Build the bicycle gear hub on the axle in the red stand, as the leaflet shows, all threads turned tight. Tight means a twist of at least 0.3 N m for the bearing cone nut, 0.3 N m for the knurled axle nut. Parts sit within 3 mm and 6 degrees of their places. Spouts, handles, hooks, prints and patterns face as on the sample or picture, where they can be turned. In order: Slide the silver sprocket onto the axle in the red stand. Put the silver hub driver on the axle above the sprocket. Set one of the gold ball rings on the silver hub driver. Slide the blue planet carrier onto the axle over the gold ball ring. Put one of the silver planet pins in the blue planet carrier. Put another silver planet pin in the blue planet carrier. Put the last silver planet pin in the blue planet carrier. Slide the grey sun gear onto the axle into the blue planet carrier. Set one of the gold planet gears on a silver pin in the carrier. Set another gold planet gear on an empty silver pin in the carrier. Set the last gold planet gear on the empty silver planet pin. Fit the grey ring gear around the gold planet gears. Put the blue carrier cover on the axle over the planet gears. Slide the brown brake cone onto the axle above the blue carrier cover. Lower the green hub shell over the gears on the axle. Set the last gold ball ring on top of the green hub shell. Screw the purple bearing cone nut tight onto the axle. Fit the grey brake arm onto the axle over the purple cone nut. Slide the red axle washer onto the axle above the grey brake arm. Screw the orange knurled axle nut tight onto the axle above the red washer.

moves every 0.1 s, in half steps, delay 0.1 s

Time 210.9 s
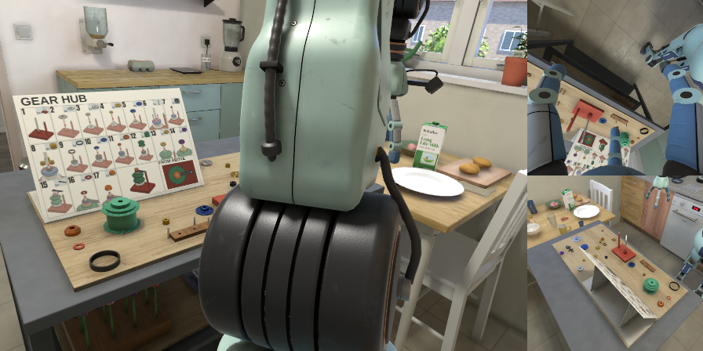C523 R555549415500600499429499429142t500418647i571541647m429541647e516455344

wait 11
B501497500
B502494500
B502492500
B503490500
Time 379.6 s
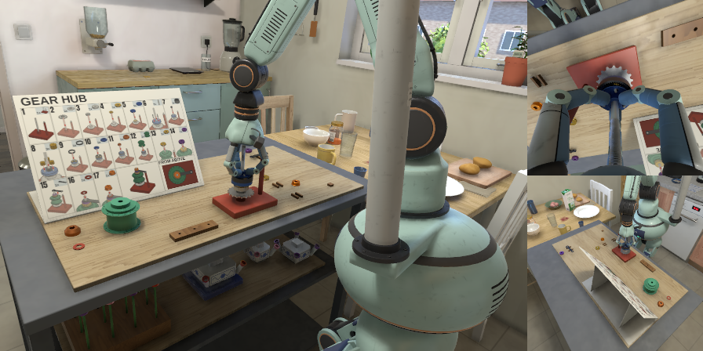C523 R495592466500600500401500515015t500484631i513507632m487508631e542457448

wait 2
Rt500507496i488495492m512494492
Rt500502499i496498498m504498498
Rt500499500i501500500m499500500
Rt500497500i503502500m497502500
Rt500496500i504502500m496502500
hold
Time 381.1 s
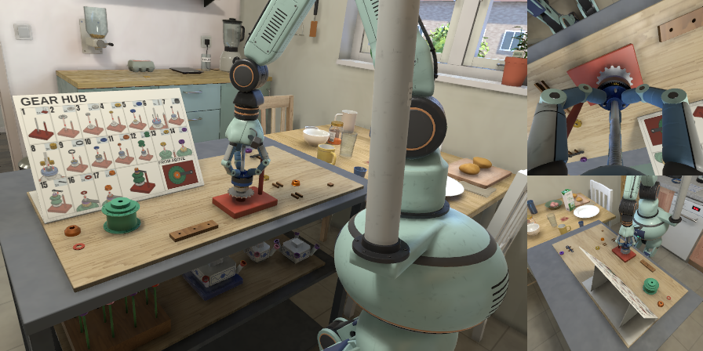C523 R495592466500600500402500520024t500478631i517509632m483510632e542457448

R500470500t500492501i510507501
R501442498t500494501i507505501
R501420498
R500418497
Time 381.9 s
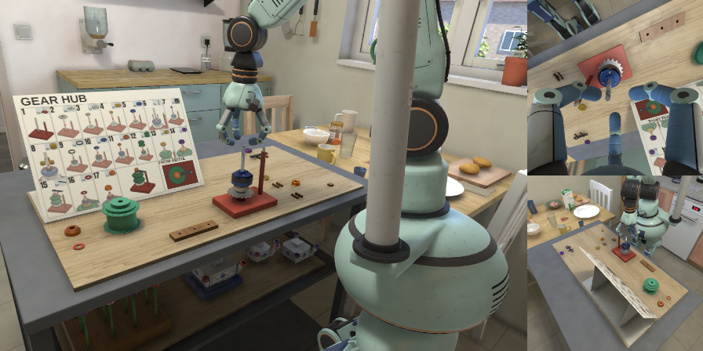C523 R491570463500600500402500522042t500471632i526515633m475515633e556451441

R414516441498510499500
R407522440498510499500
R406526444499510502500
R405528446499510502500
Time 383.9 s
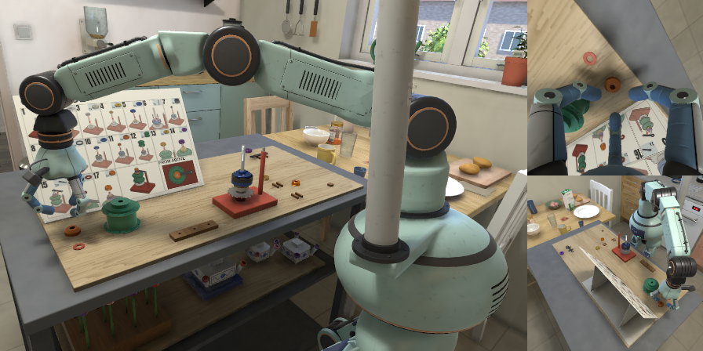C523 R405602422500600500415500552042t500471632i525514633m475515633e488516426

hold
hold
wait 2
R503510503
R506524505
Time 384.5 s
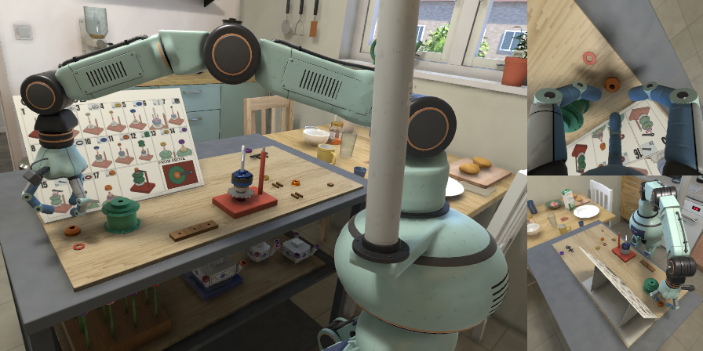C523 R405602422500600500415500552042t500471632i525514633m475515633e488516426

R506540505
R503550503
R502546501
R502536501
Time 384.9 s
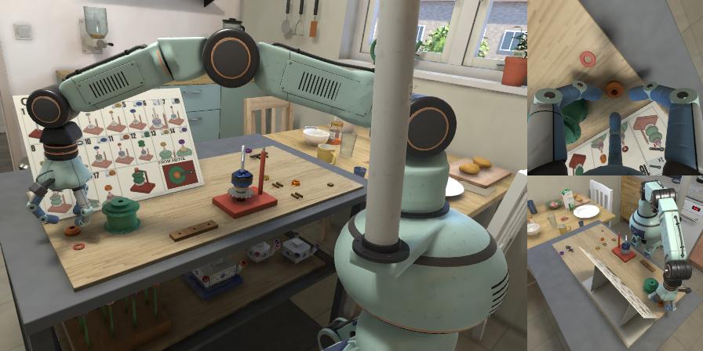C523 R406610423500600500415500552042t500471632i525514633m475515633e488518427

R500528500
R500520500
R500512500
hold
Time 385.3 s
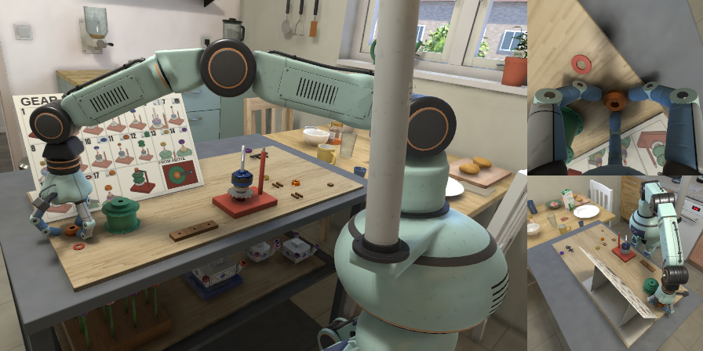C523 R406617423500600500415500552042t500471632i525514633m475515632e487522427

Rt500505500i496498500m504498500
hold
hold
Rt500503500i496498500m504498500
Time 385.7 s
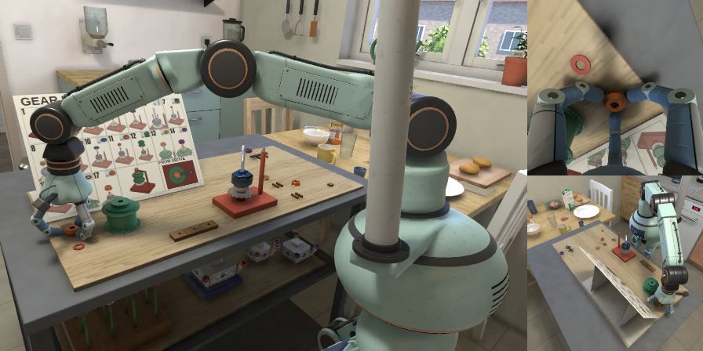C523 R406617423500600500415500552036t500475632i523513632m477513632e487522427

Ri496498500m504498500
Rt500503500i496498500
R500504500i496498500m504498500
Rt500503500i499499500
Rt500500499i498498499m502499499
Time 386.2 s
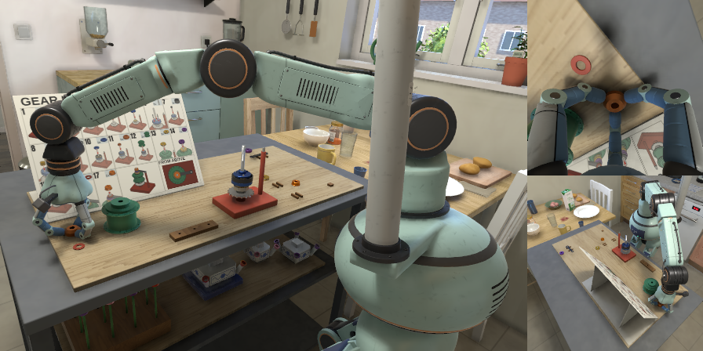C523 R406617423500600500415500552029t500477632i519511633m481511632e487522427

Rt500505497i492495495m508495495
Rt500509495i486492491m513492491
Rt500511494i485491489m514492490
Ri486492491m513492491
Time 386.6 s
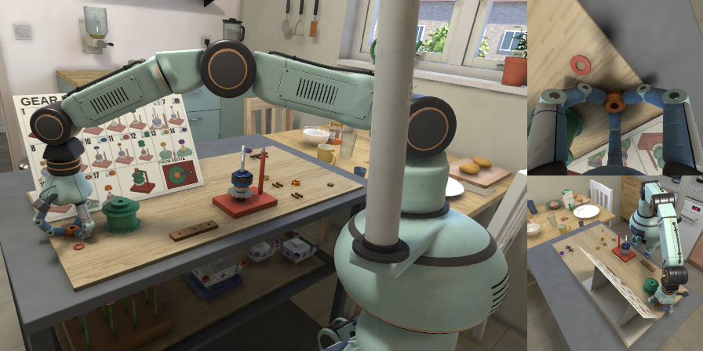C523 R406617423500600500415500552026t500478631i518510631m483510631e487522427

Rt500510495
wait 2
R500488500
R502470501
R507442503500498500500
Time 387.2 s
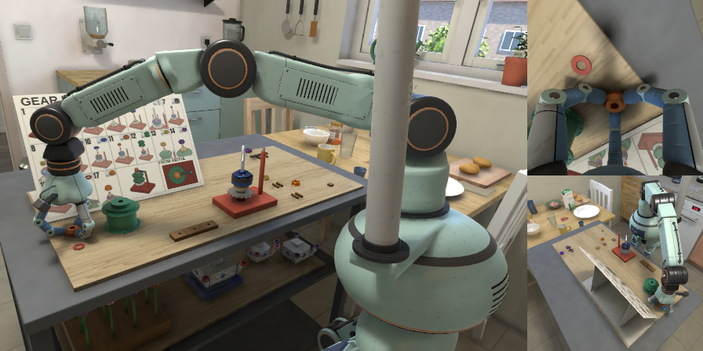C523 R406616423500600500415500552025t500478631i518510631m483510631e487521427

R516418508501496498500
R534408515501496498500
R551410523500496500500
R567418531500496500500
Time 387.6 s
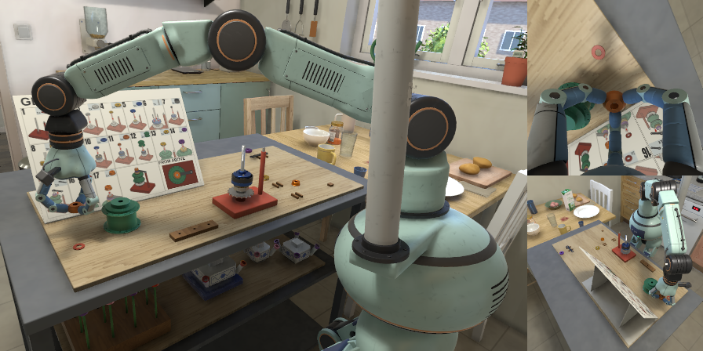C523 R410600425500600501414500550025t500478631i518510631m483510631e491507429

R579430536
R585442538500496497500
R590450542500496497500
R594458546500496497500
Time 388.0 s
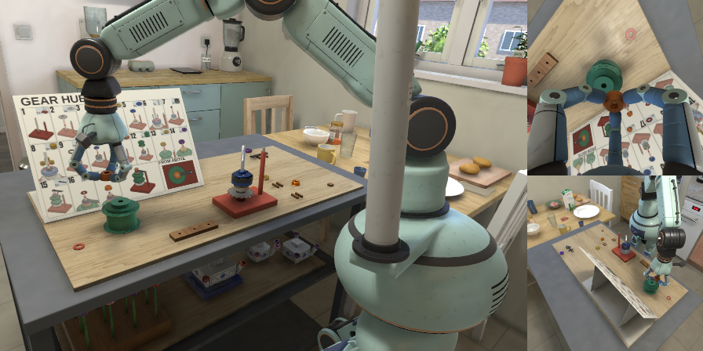C523 R426585432499600500412499548025t500478631i518510631m483510631e505484434

R597462545500496500500
R600468545500496500500
R598472544500496497500
R597476545500496497500
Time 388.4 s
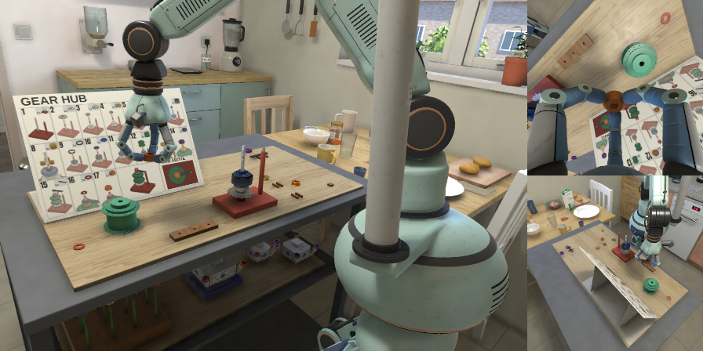C523 R447576442499600500411499545025t500478631i518510631m483510631e522467439

R597478548501496498500
R600480548501496498500
R599484547500496497500
R599486547500496497500
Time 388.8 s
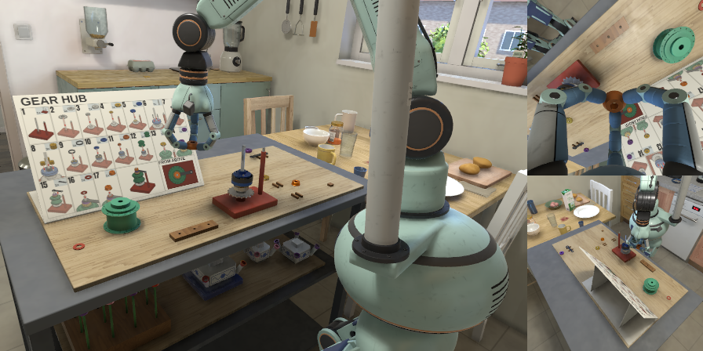C523 R469571452499600500409499542025t500478631i518510631m483510631e539457441

R600486548501496498500
R602484549501496498500
R597486548501496498500
R584488542503496497500
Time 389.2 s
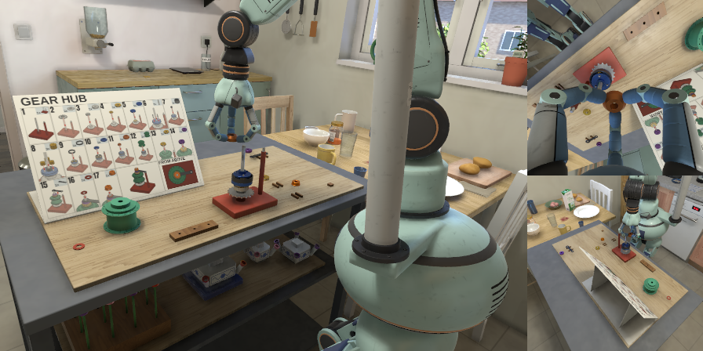C523 R491568462499600500408499540025t500478631i518510631m483510631e556451440

R565492535501496496500
R536498522500498497500
R508502509
R474512494501498498500
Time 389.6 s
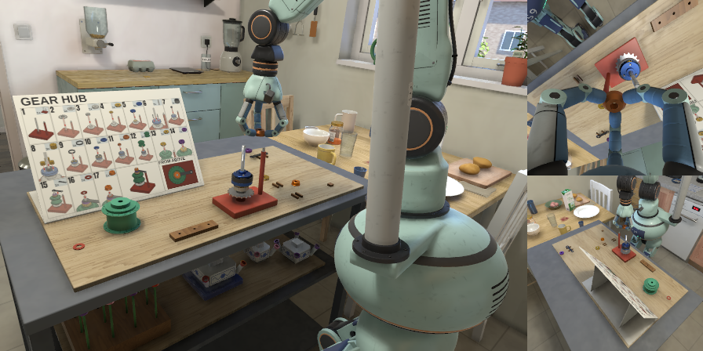C523 R505566470500600500407500537025t500478631i518510631m483510631e565449438

R451518484t500510494i485493491m512491492
R453518482500498500500
R467514486
R485506493
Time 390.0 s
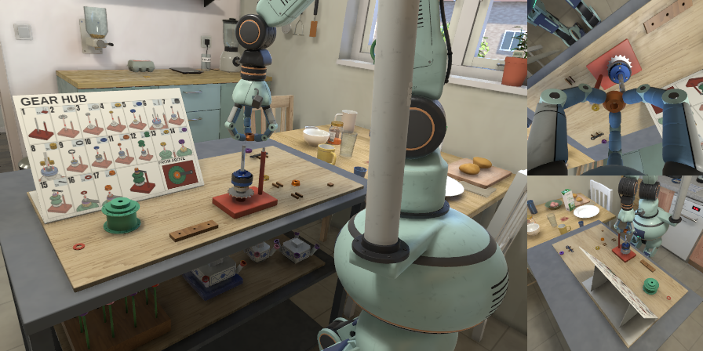C523 R497570467501600500407501536025t500478631i518510631m482510631e558450441

hold
R500500500
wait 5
R498502499
R498506499
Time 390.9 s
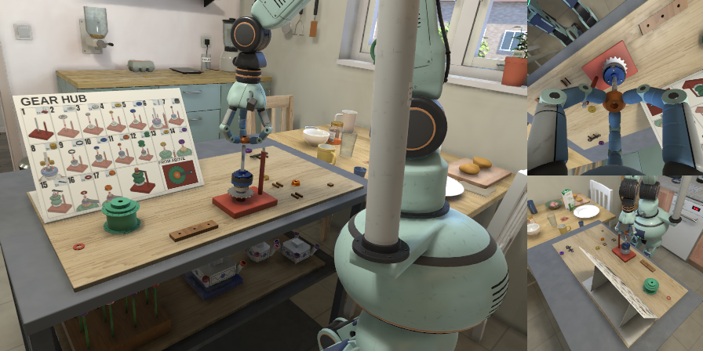C523 R495571466500600500407500536025t500478631i517510632m482510631e557451441

R498510499
R500510500
R500512500
R500514500
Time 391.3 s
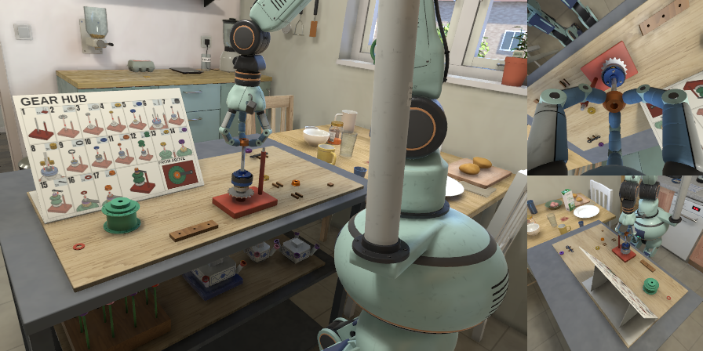C523 R495572466500600500407500536025t500478631i517510632m482510631e555451442

R500510500
hold
hold
R500508500i487492491
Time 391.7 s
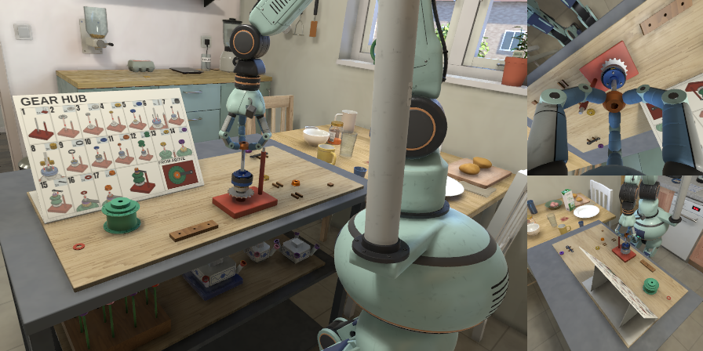C523 R495574466500600500407500536025t500478631i517510632m482510631e554452442

R500522500
R500540500
R500554500
R500554500
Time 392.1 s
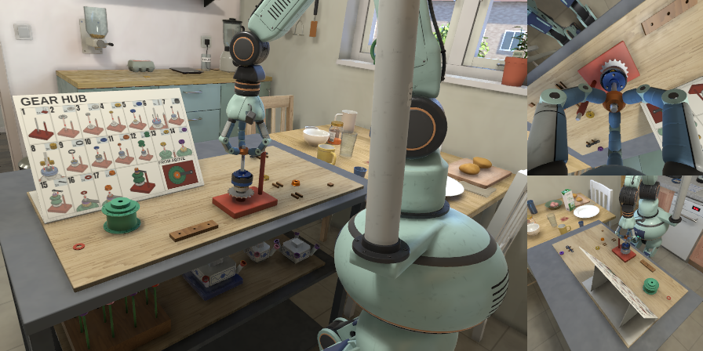C523 R495579466500600500407500536025t500478631i517510632m482510631e551453444

R500546500
R501530498
R501518498
R500508500
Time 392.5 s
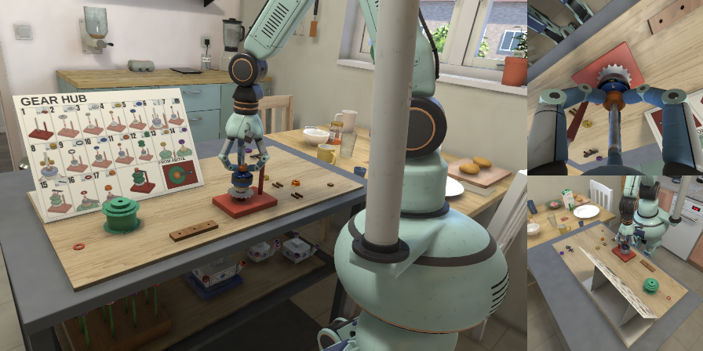C523 R495589466500600500407500536025t500478631i517510632m482510631e544456447

hold
hold
Rt500505497i493496496m507496496
Rt500500499i499500500m501500500
Rt500498500i502501500m498501500
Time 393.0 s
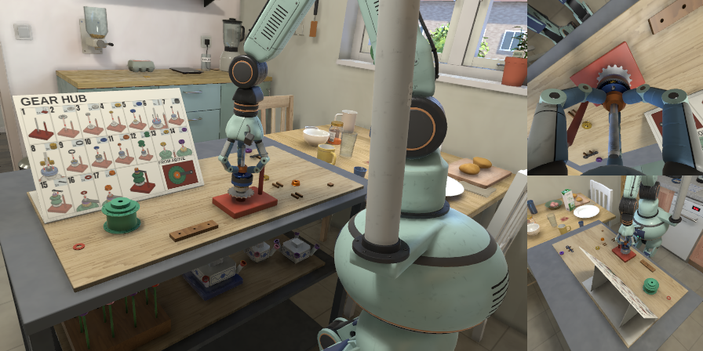C523 R495590466500600500407500536026t500478631i518510631m482510631e543457447

Rt500496500i504502500m496502500
Rt500496500m496502500
hold
Rt500499501i503502501m498502501
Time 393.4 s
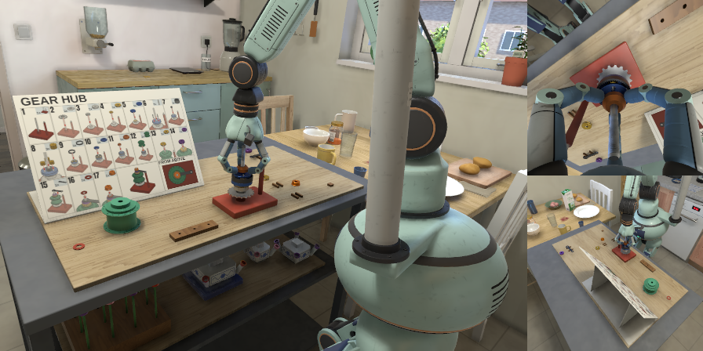C523 R495590466500600500407500536033t500474631i521512632m479511631e543457447

Rm498502501
R500500500t500500501
hold
hold
R500488500t500495501i505503501m495503501
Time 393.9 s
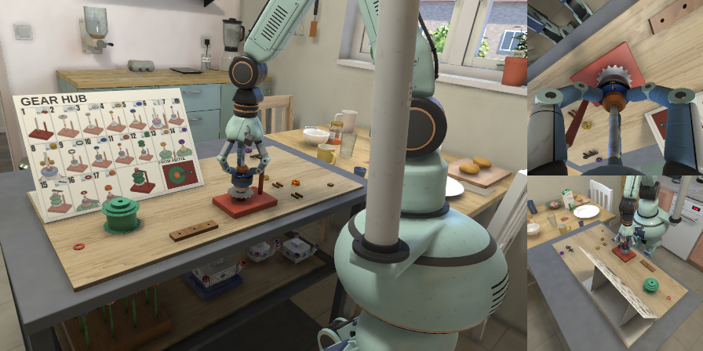C523 R495590466500600500407500536038t500473632i523513632m476514632e543457447

R500472500
R501450498
R500430500
R498424499
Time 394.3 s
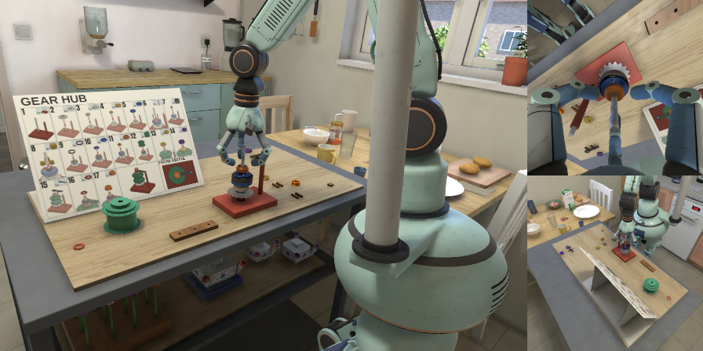C523 R495582466500600500407500536048t500468633i528516633m472516633e548454445

R495434496
R473458486
R449482471
R426504461
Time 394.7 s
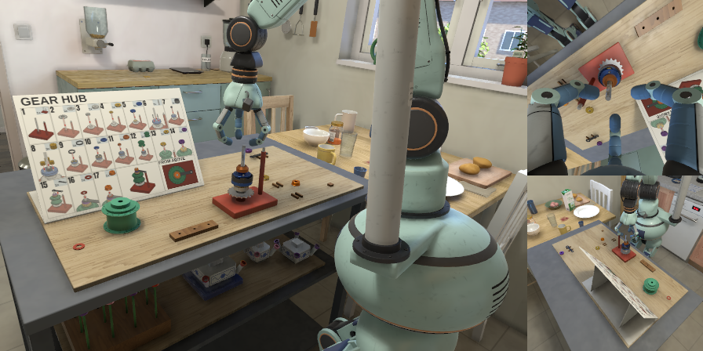C523 R491570464500600500407500536049t500468633i528516633m472516633e555451441

R416518455
R411524454
R411528454
R410530455
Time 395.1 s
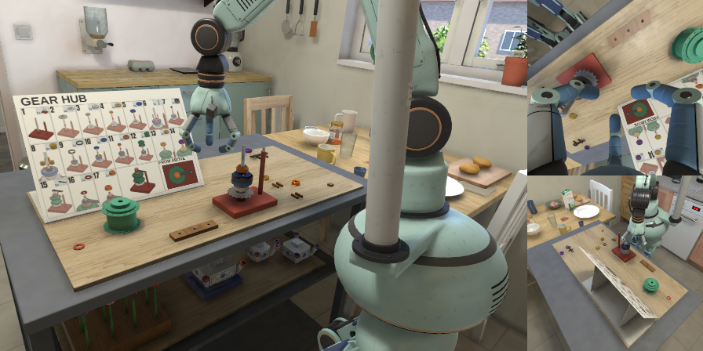C523 R473574454501600501407501536049t500468633i528516633m472516633e542456442

R410530455
R412530457
R409532457
R410532458
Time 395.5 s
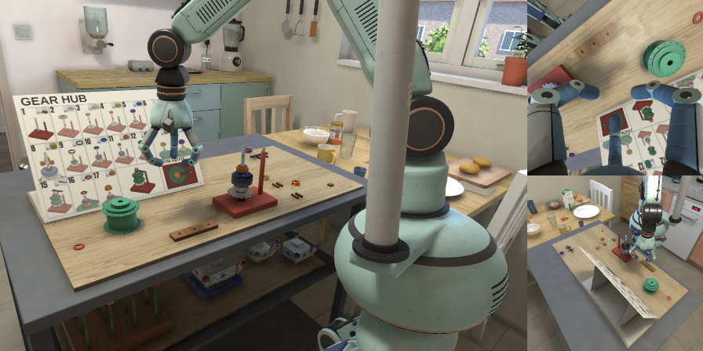C523 R454581444501600501407501536049t500468633i528516633m472516633e526465440

R412532459
R418530462
R430528466
R451520475
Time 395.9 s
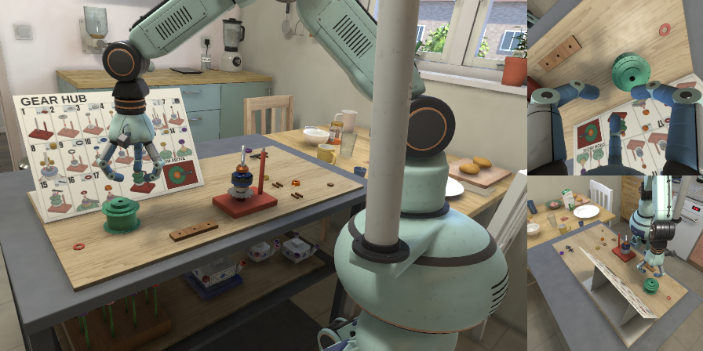C523 R435587435501600501407501536049t500468633i528516633m472516633e511477436

R470512486
R487506494
hold
R500500500499500502500
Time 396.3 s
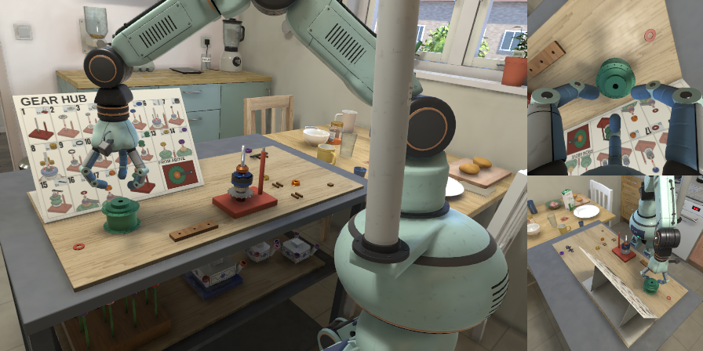C523 R429590433501600501407500536049t500468633i528516633m472516633e505484434

hold
hold
hold
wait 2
R499508502
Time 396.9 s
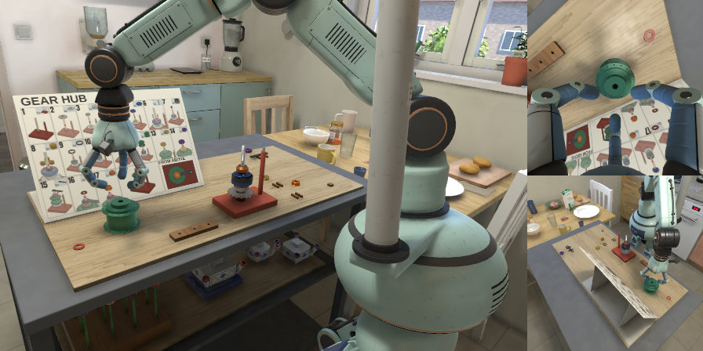C523 R429590433500600500407500536049t500468633i528516633m472516633e505483434

R499520502
R499536502
R499548502
R499546502
